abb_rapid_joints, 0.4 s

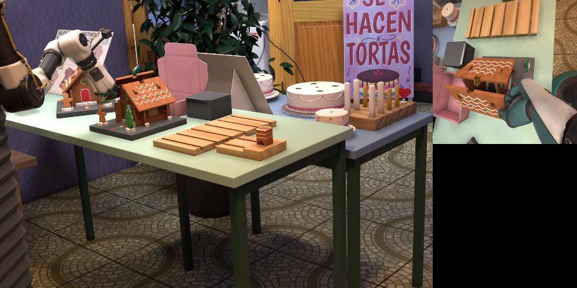R joints 1 9 108 -10 -84 155, 463 -350 139, 84 4 -54, -43 -57 -70, 2, tips 15 36 124, 24 52 126, 8 53 124, -10 40 59, -20 38 54. Torso joints 454. Base. Camera -1511 -1041 536, 94 17 -29, 16 -99 -7
MoveAbsJ [1.1,9.3,108.2,-10.0,-84.4,154.6], vmax, fine, tool0;
g_MoveTo 1.7;
Set_thumb [15.3,35.9,123.8];
Set_index [23.6,52.5,126.2];
Set_middle [7.6,52.7,123.9];
Set_ring [-9.7,39.9,58.8];
Set_little [-20.1,37.9,54.2];
Set_torso [454.2];
Set_base [0.0,0.0,0.0];

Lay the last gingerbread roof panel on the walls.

MoveAbsJ [-0.1,10.6,107.9,-9.0,-82.9,155.5], vmax, fine, tool0;
g_MoveTo 0.0;
Set_thumb [19.2,71.1,106.1];
Set_index [18.6,32.5,116.8];
Set_middle [5.4,39.2,116.3];
Set_ring [-9.9,40.0,58.3];
Set_little [-19.3,37.8,54.5];
Set_base [0.0,-0.1,0.0];
